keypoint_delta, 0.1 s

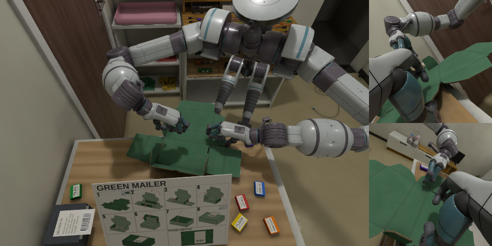R -44 716 507, 13 99 0, 97 -13 -21, 28, tips 25 25 133, 25 91 135, 8 55 93. L 140 781 509, -49 86 12, 84 51 -19, 26, tips 24 -26 133, 25 -91 135, 8 -54 93. Base. Camera 818, 1 79 61, 100 -1 0

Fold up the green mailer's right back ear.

R529539471470498506480508506t500500500i500500500m500500500 L500502500502501499495496500t500501500i500501500m500500500
